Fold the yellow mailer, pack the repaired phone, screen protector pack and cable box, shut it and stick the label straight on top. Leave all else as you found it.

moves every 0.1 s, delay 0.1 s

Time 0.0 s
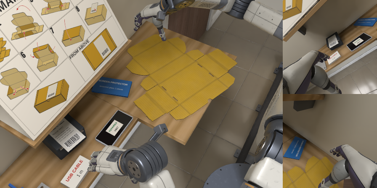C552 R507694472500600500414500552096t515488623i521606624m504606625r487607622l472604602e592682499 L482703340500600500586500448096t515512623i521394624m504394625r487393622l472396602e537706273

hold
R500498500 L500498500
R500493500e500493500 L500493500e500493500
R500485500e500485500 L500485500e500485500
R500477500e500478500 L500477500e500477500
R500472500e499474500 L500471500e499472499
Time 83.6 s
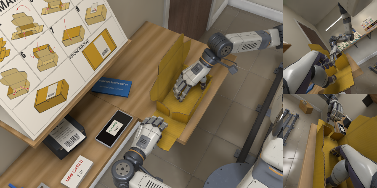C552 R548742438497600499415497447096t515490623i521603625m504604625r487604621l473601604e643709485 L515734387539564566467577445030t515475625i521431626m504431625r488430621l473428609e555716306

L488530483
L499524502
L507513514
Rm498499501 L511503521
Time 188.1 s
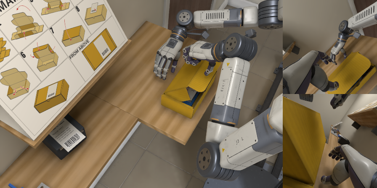C552 R526736459488592464446463424066t515506624i521587625m504587625r488588621l474586610e619681481 L548696434489599509572514432066t515494624i524413626m506412625r490460566l479461560e552694342

L506501515503481502500
L504500510502487501500
L502500505
hold
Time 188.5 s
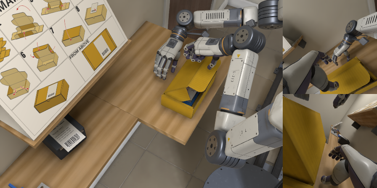C552 R526736459488592464446463424066t515506624i521587625m504587625r488588621l474586610e619681481 L550696439486598509585517449066t515494624i524413626m506412625r490460566l479461560e559695352

hold
hold
R504500497 L502506499
R507500494 L504512499
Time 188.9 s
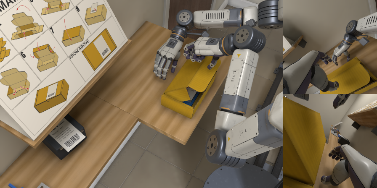C552 R526736459488592464446463424066t515506624i521587625m504587625r488588621l474586610e619681481 L550697439486598510585517450066t515494624i524413626m506412625r490460566l479461560e559695352

R510501492 L505517498
R510501491 L505516498
R509501491 L503512498
R508501492 L501506499500499500500
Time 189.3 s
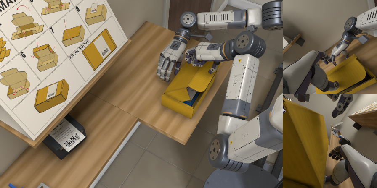C552 R530736456488592464446463424066t515506624i521587625m504587625r488588621l474586610e623682482 L552702438486599509585517449066t515494624i524413626m506412625r490460566l479461560e561696349

R505501495 L499507501499499499500
L498512502
R501500500 L497516502499500498500
L497518501
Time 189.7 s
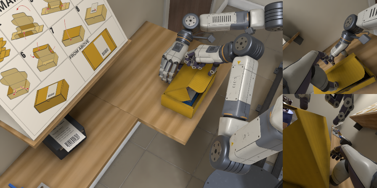C552 R531736454488592464446463424066t515506624i521587625m504587625r488588621l474586610e625683481 L552706439486599508585516450066t515494624i524413626m506412625r490460566l479461560e562697348

L496517502499500498500e497499495
L496518502498500497500
L494517503498500496500
Rt502500501 L494518503498500496500
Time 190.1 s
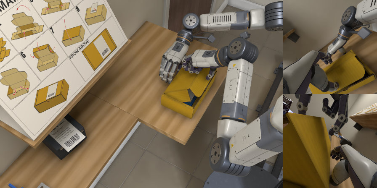C552 R531736454488592464446463424066t514506624i521587625m504587625r488588621l474586610e625683481 L550712439490599506586512450068t515495624i524413626m506412625r490460566l479461560e561697347

L495518503498500497500t500497501
L498518501
L500517500501500501500t500495501
L502516498502500503500t500493500
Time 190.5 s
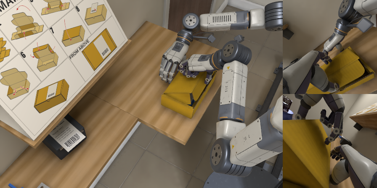C552 R532736454488592464446463424066t514506625i521587625m504587625r488588621l474586610e625683481 L549719440494600504586507449071t515498624i524413626m506412625r490460566l479461560e562697346

L503515498503500505500t500492500
Rt502500500 L504514497503500506500t500491500
L502510498503500505500t500495500m500501500
L501507499t501491500i500504500m500504500r500500499l500500499
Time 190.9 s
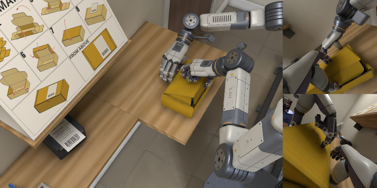C552 R532736454488592464446463424066t514506625i521587625m504587625r488588621l474586610e625683481 L551723439488599508585515450070t515496624i524412626m506411625r490460566l479461560e563698343

Rt503500499 Lr500500497l500500497
hold
Lr500500497
Lt500493501r500500497l501499498
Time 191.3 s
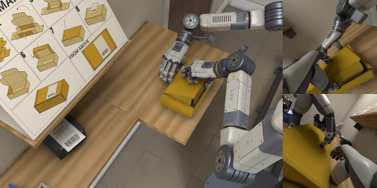C552 R531736454488592464446463424066t515506624i521587625m504587625r488588621l474586610e625683481 L551724439486599509585517450068t515496624i524413625m506412624r490460563l478461557e564698341

L500504500498500497500l501499498
L500504500497500495500r500500497l501499498
L500504500496500494500r500499498l500500498
Rt503500501 L501505499496500493500t500492500m500504501
L501506499495500492500i499502500
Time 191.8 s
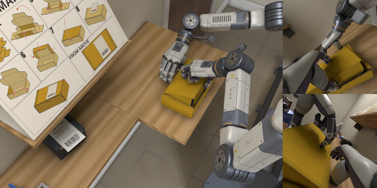C552 R531736454488592464446463424066t515506624i521587625m504587625r488588621l474586610e625683481 L551724439489599507585513450069t515496625i524413625m506412624r490459560l479460555e564698342

L502506498494500491500t500496500i500499500m500501501r499500502l500500502e497499506
L505506497494500490500t501500500i500497500m500498501r500502504l501502503
L509506494495500491500t500501500i500496500m500498501r500501506l500501505
R496499504t503497500i500503500m500503500r500503500l499506498 L512505492496500493500m500499501
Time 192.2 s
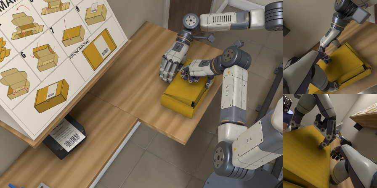C552 R532736454488592464446463424066t515506625i521587625m504587625r488588621l474586610e625683481 L552724439497600502586503449071t515496625i524411625m506409624r490459561l479460556e563697344

R491498510t502496500 L515503491497500495500r500500502
R491489520t499511500i500487500m500488500r500488500l499492499 L517503490m500505501r500500501l500500501
R499477529t498511500i500487500m500488500r500488500 L517504490498500497500m500507501
R510466535t498511500i500488500m500488500r500488500 L517504490m500508501
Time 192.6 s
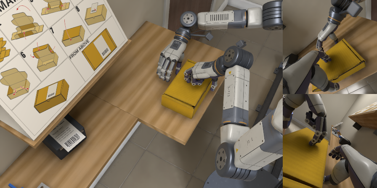C552 R529735457488592463446463424067t517505625i521587625m504588625r488588622l473588610e622681482 L556725435503600499586497450077t515498625i524409625m507404625r490460565l478461559e566698343

R518459538t499510500i500493500m500489500r500489500l499491499e519483527 L517504491m499507501
R527459534503499500500t499509500m500495500r500495500l500495500e528481529 L518504491m499506501
R536462528507499499500t499508500i500495500m500495500r500495500l500494500 L517503491
R545469518512499498500i500496500m500497500r500498500 L513503492m500503500
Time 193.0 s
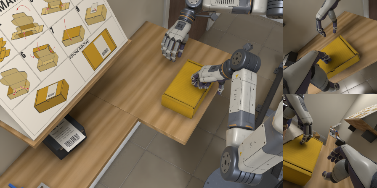C552 R535721471487593465446464424037t515520625i521573625m504572625r488572622l472574609e629675491 L562726432504600498586495450074t515498625i524409625m506410626r490460566l478461559e569699341

R552476509517499498500t500503499 L508502495
R545484502515499498500t500501499i501500500m500499500 L503491497
R525493499509499499500i501500500r500499500 L502472499m500501500e496498509
L500466500m500498500e494498513
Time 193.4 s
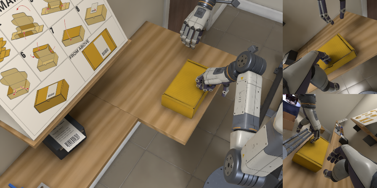C552 R553711477490598484447481418029t515525624i521569625m504569625r488570622l473572609e649667500 L566726430504600497586495450073t515498625i524409625m506412626r490460566l478461559e570699340

L499478501m500497500e496499509
hold
Lm500498500
hold
